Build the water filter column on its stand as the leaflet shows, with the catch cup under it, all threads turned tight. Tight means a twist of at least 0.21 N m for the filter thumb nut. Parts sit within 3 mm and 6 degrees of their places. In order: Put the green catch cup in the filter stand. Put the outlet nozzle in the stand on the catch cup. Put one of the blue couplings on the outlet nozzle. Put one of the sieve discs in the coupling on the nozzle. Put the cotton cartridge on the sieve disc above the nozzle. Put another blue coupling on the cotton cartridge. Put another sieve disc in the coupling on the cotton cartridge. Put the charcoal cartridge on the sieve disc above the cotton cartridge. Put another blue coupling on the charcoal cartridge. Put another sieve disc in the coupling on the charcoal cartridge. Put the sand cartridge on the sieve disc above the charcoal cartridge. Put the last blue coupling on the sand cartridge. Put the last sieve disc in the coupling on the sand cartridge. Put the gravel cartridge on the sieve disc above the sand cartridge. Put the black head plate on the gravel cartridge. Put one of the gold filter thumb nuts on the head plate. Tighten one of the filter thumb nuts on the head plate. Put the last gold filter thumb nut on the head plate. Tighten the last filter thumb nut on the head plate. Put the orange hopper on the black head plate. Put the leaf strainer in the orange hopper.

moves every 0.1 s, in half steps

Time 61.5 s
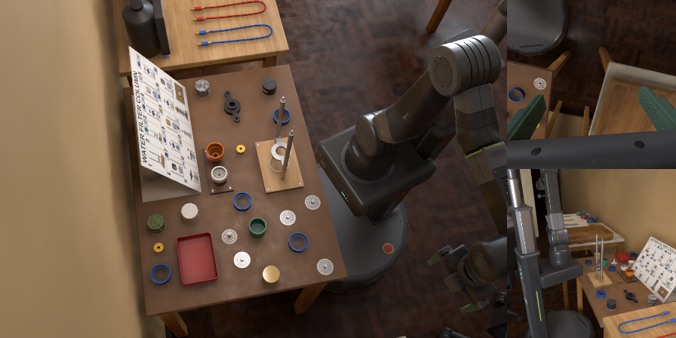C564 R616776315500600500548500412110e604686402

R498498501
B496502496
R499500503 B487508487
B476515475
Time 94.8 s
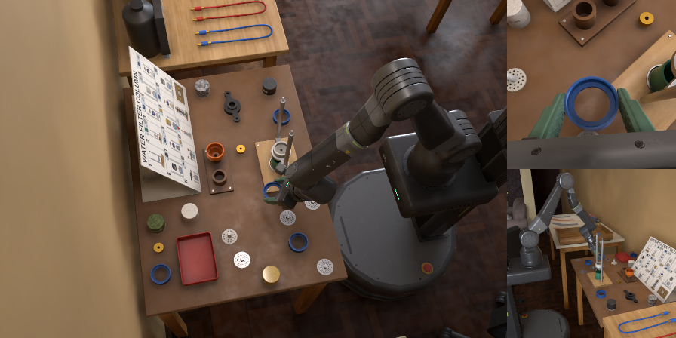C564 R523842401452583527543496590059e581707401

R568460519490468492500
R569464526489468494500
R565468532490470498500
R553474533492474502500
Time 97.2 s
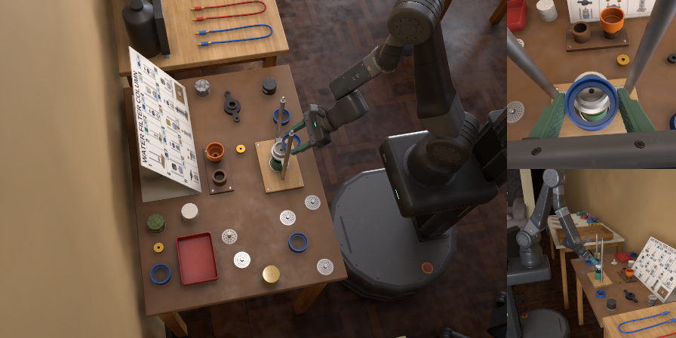C564 R534834437428568486481500598059e592701447

R460500490501498502500
R472502493
R485506496
R495508498
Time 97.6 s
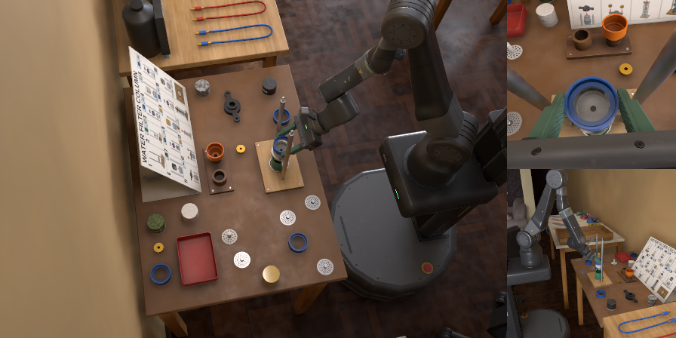C564 R528835436428568486481500598059e589702445

R500508500
R502510499
R502514499
R502514499
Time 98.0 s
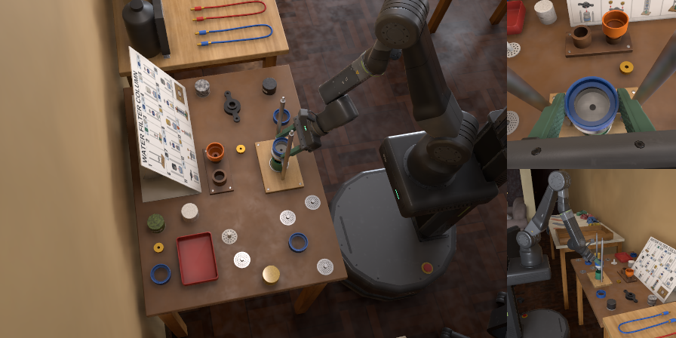C564 R528838436428568486481500598059e586705447

R502508499
hold
R502500499
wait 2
R502500499500500500510
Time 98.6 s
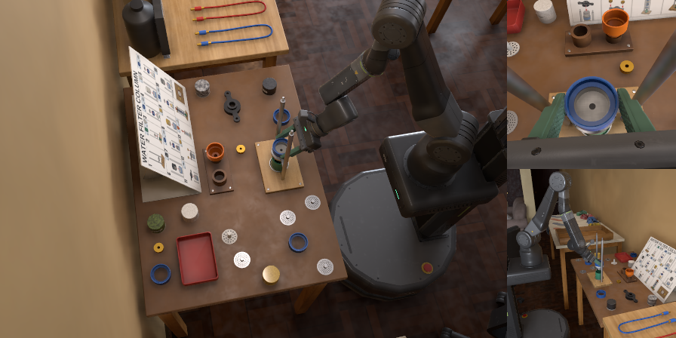C564 R528839436428568486480500598059e585706448

R502500499500500500507
hold
hold
R504496498
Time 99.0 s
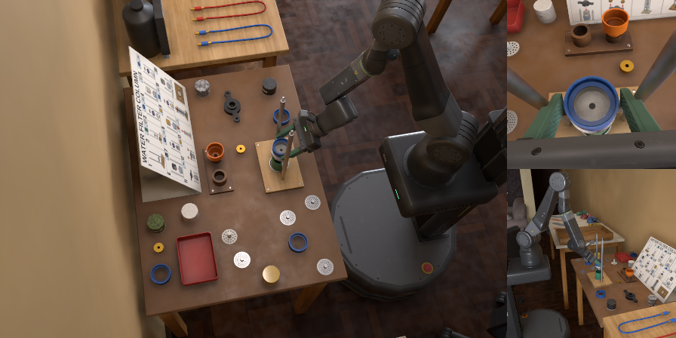C564 R528839436428568486480500598066e585706448

R512488501
R523480503
R534470502
R542470496
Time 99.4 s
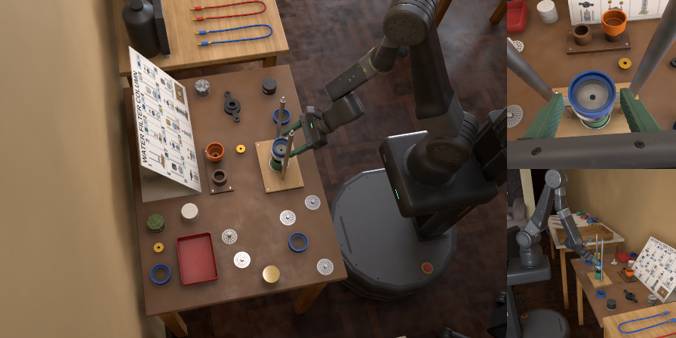C564 R533834437428568486481500598066e590702447

R548480485
R553496467500498500490
R556512446499496498500
R556526430500494500482
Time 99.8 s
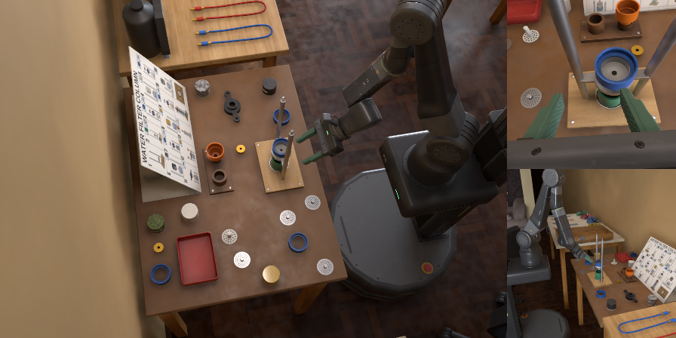C564 R545834428429568484479500598066e593700446

R549540425500492500500
R539550427500490500476
R533558428500488500500
R529560434500486500500
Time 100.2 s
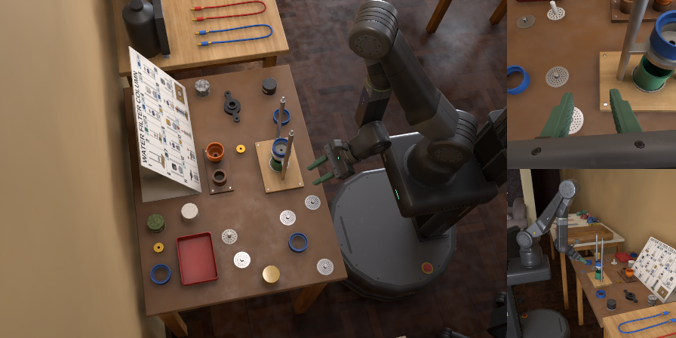C564 R553846412430569479471500596042e573715448

R527554444500486500500
R524542456498490501500
R519530469498492501500
R511518482
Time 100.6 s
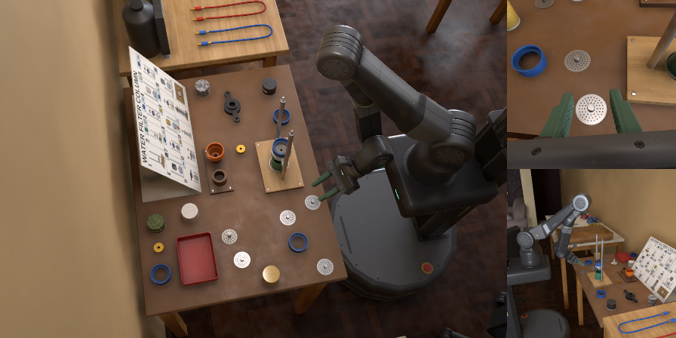C564 R558854404432569474465500593042e557734446

hold
R504500498
hold
hold
hold
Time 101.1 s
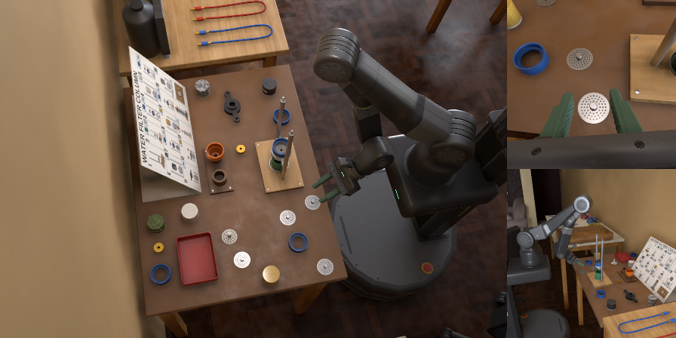C564 R558855404432568474464500593042e555736446

hold
R501500497
hold
hold
hold
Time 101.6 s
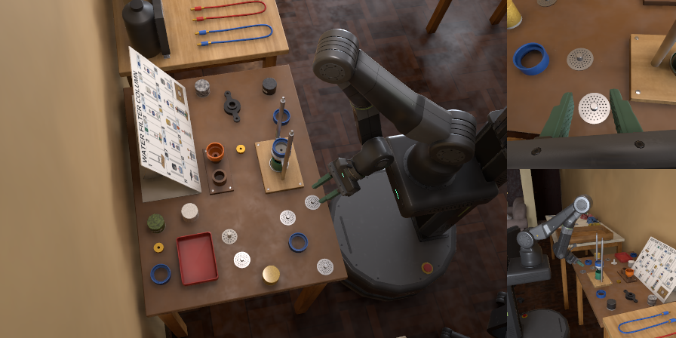C564 R558855404432568474464500593042e555736445

R497510499
R494520496501498502500
R491534495
R491542495
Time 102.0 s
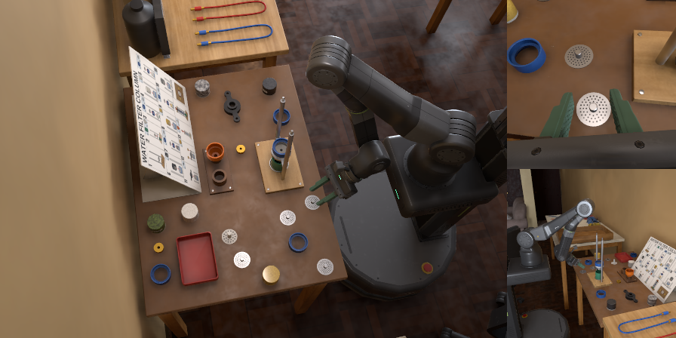C564 R556861403432568473464500593042e551742445

R491542495
R497536497
R500526500
R500516500
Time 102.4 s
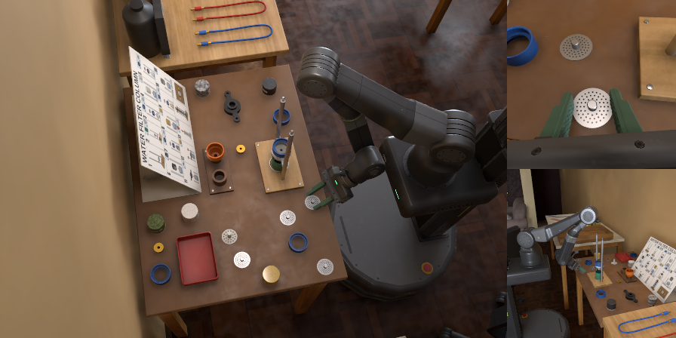C564 R555868403432568473464500593042e547753445

R502508499
hold
hold
R502498499500500500460
R502500499500500500460
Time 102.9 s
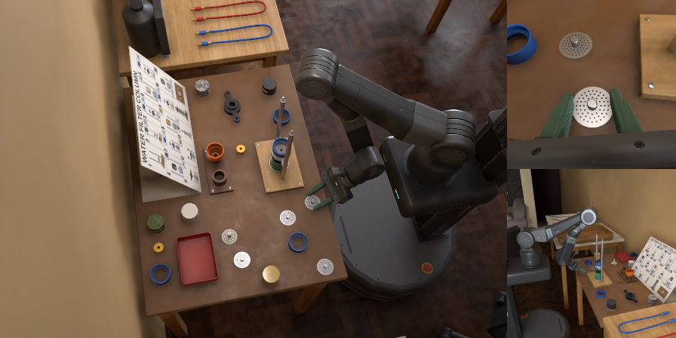C564 R555868402432568473464500593041e546754445

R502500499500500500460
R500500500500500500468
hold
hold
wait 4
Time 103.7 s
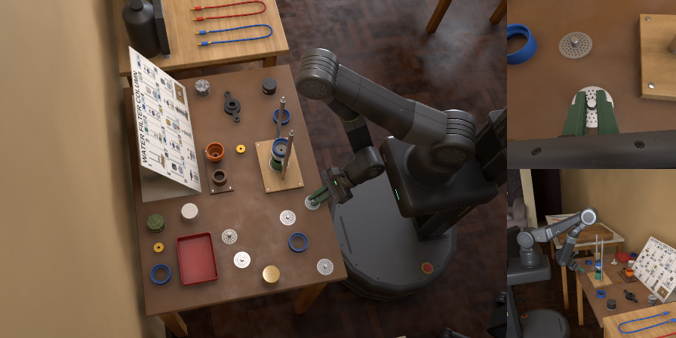C564 R555869403432568473463500593011e546754445

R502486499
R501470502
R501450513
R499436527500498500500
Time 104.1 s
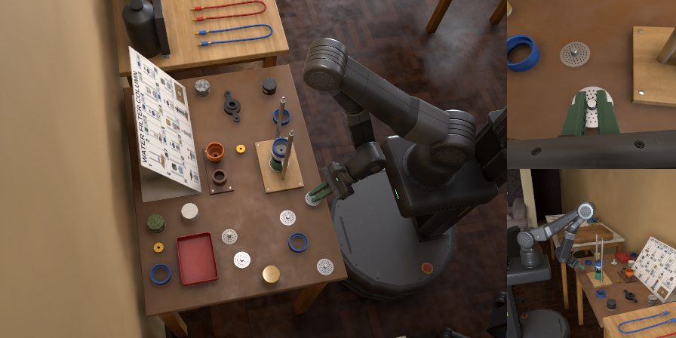C564 R555861404432568473463500593012e550745446

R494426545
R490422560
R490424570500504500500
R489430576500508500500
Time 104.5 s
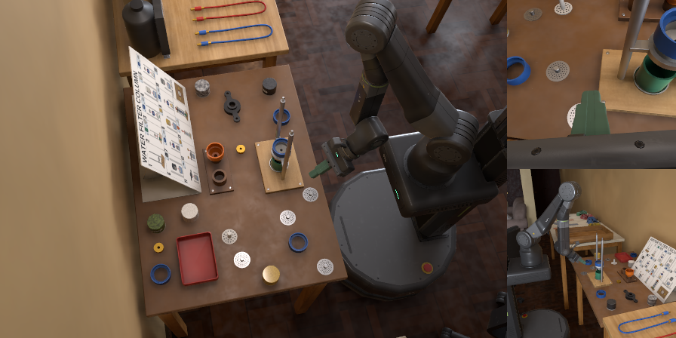C564 R553845418431568474465500594000e573718454

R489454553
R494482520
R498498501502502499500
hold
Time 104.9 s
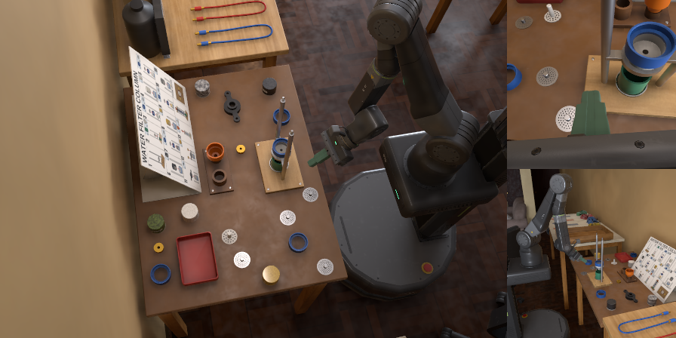C564 R551841423431568476467500594000e584708453

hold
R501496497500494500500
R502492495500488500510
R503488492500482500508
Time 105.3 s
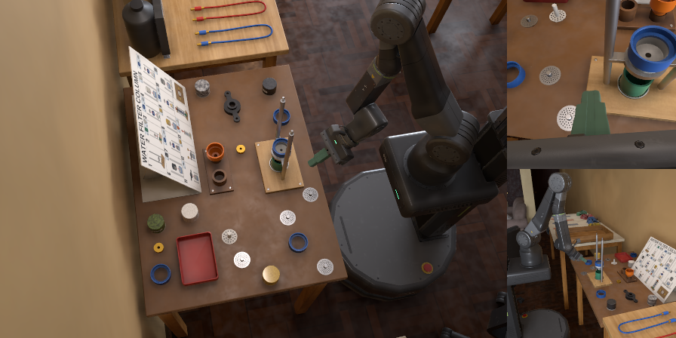C564 R552840422433568472461500592000e585707452

R503484488500474500510
R502482481500466500500
R503484477500464500506
R501488473500464500500
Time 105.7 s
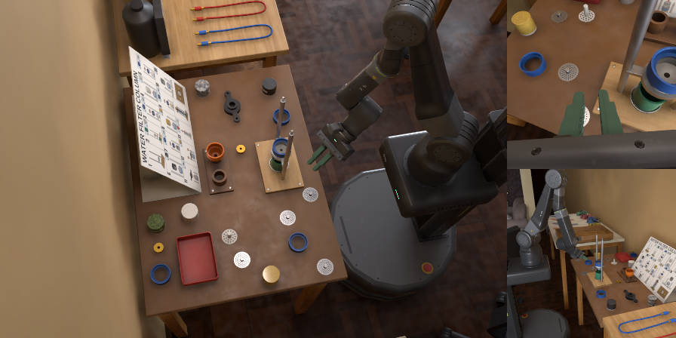C564 R552836418441568456440500580016e589702447

R502492471500462500506
R501498469500462500500
R500504467500462500507
R503514468500462500500
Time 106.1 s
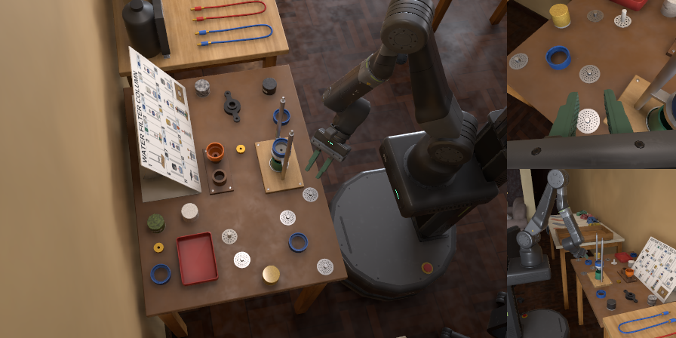C564 R552836412456568441419500559029e588702442

R503522472502462499508
R503528479500462500500
R506534484500462500505
R508542494500464500500
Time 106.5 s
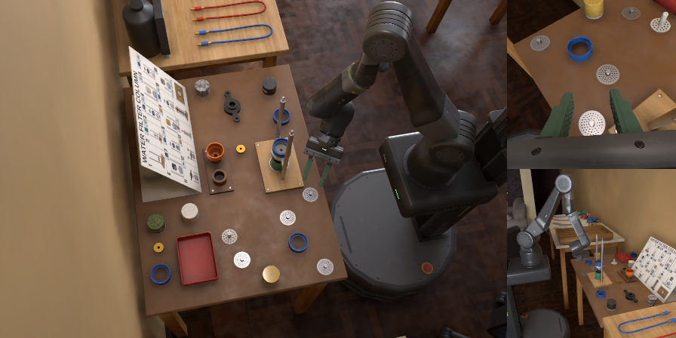C564 R553843408475568431406500534042e578708440

R509546500500464500500
R510544508500466500500
R513540514502472499500
R511530515502480499500
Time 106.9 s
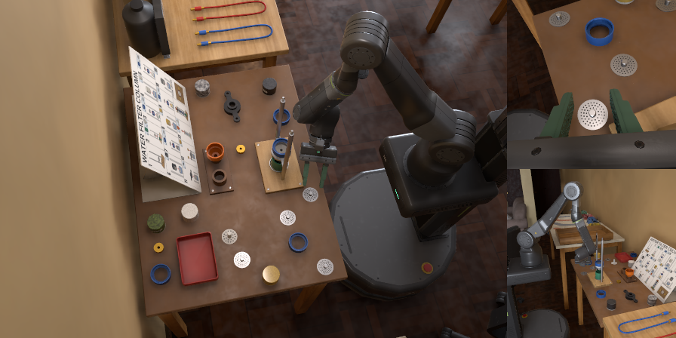C564 R555853410492568427401500511042e568718442

R508520512500486500500
R505510506
hold
hold
hold
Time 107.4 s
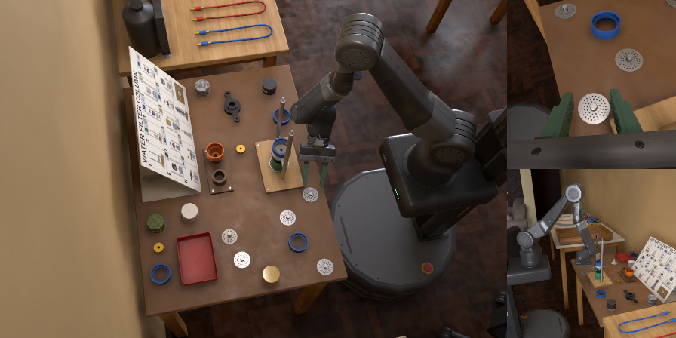C564 R555855411495568427400500507042e566721444

hold
R502508495
R500520491
R501534488
R501544488
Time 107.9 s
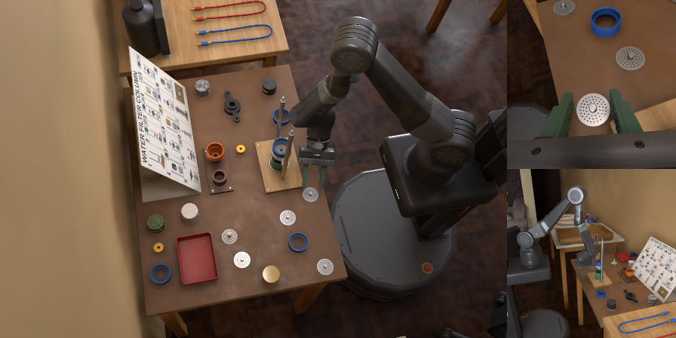C564 R555859410495568427400500507042e562725444

R502544490
R501536493
R501526497
R502516499
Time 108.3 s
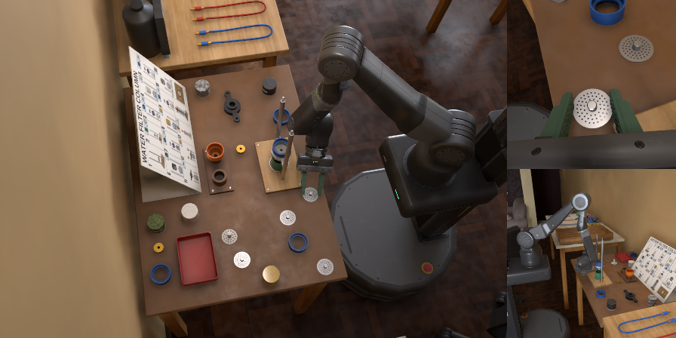C564 R555867408495568427400500507042e557733445

R502508499
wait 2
R502498499500500500460
R502498499500500500460
R502500499501500502460
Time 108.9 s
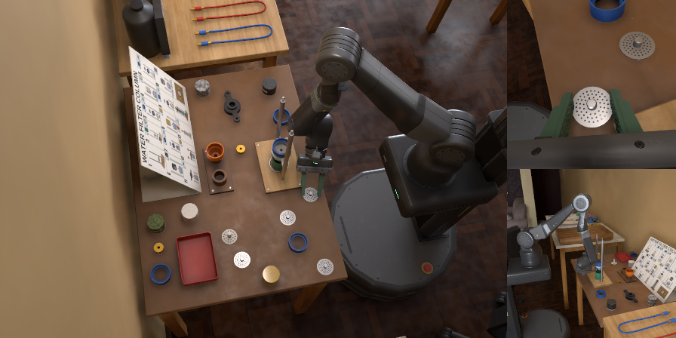C564 R555868408495568427400500507042e556734445

hold
hold
R502498499500500500479
hold
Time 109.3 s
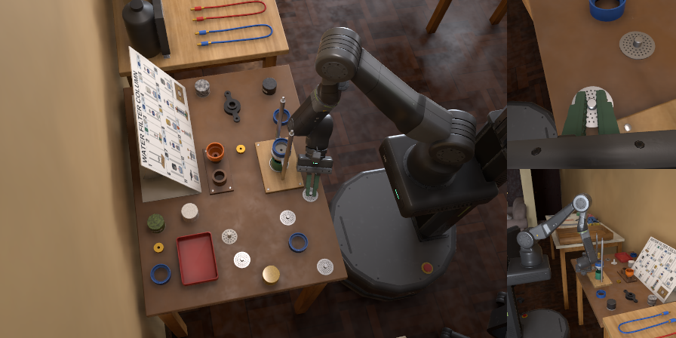C564 R555869408494568427400500507011e556734445

hold
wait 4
R502486499
R502474499500502500500
R500462500500512500500
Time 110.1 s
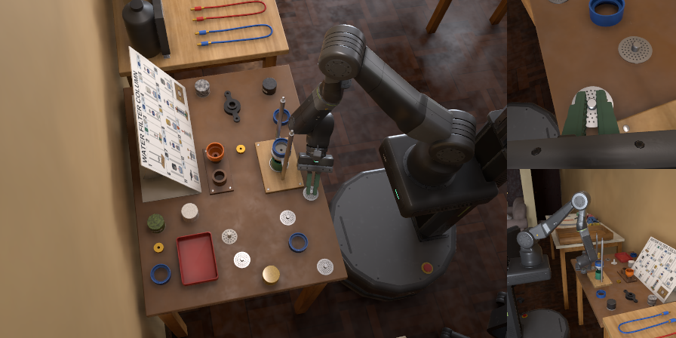C564 R555865408493568427400500509011e558731444

R499454503500522500500
R500448509500530500500
R501448513498534501500
R502450519498536501500
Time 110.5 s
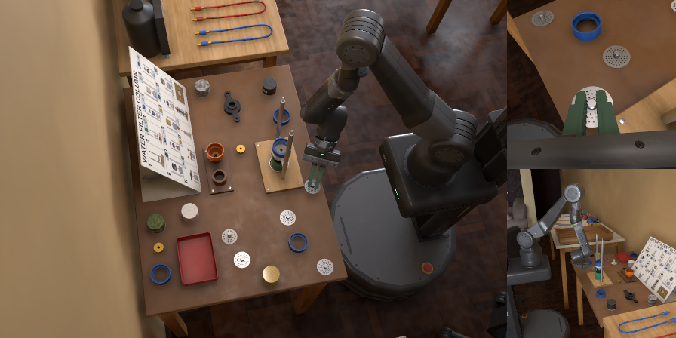C564 R555854411477568430405500532011e567721446

R502452523498536501500
R502454528500534500500
R503456530500534500500
R501460530500536500500
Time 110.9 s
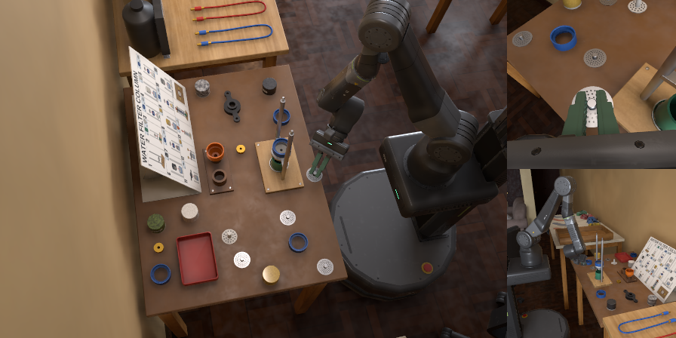C564 R555844417459568439417500556011e578711450

R497464532500536500500
R495466533500534500500
R493468534500534500500
R489470534501536502500
